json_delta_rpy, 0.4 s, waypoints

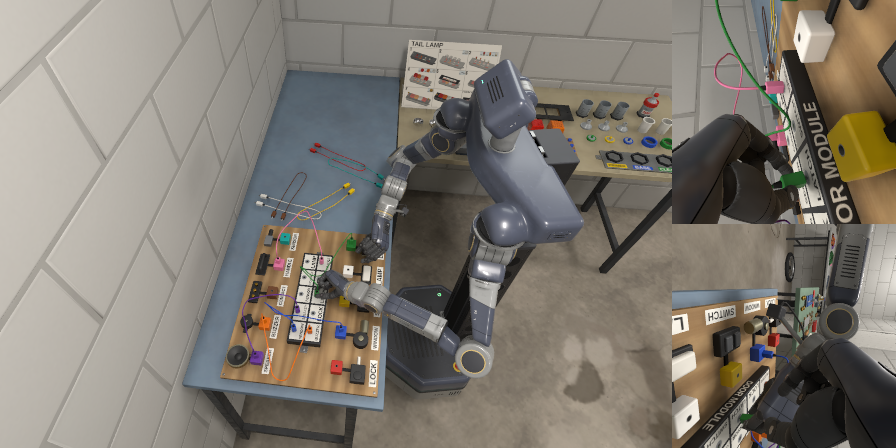R 380 46 152, 73 19 -65, -24 97 2, 13, tips 15 27 124, 15 67 126, 6 43 74, -10 40 66, -21 39 60. L 527 120 63, 78 3 -63, -10 99 -7, 1, tips 13 -36 124, 16 -59 125, 7 -45 63, -10 -43 56, -22 -41 51. Base. Camera 529 794 1289, -5 -61 -79, -100 9 0

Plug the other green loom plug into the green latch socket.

{"right": {"position": {"x": 1.9, "y": 0.4, "z": -0.6}, "rotation": {"roll": 0.0, "pitch": 0.1, "yaw": 0.0}, "grip": 0.14, "thumb": {"thumb_x": 0.5, "thumb_y": -0.3, "thumb_z": 0.2}, "index": {"index_x": -0.3, "index_y": -0.2, "index_z": -0.2}, "middle": {"middle_x": -0.1, "middle_y": 0.3, "middle_z": -0.5}, "ring": {"ring_x": 0.0, "ring_y": 0.1, "ring_z": 0.0}, "little": {"little_x": -0.2, "little_y": 0.5, "little_z": -0.4}}, "left": {"position": {"x": 1.7, "y": 5.1, "z": -12.6}, "rotation": {"roll": 0.7, "pitch": 0.9, "yaw": 0.2}, "grip": 0.00, "thumb": {"thumb_x": 5.0, "thumb_y": -24.2, "thumb_z": -10.0}, "index": {"index_x": 4.1, "index_y": 25.8, "index_z": -11.2}, "middle": {"middle_x": -0.1, "middle_y": 0.5, "middle_z": 0.3}, "ring": {"ring_x": -0.3, "ring_y": 0.5, "ring_z": 0.1}, "little": {"little_x": 0.6, "little_y": 0.4, "little_z": 0.5}}, "base": {"forward": 0.1, "left": 0.1, "turn_left": 0.0}}
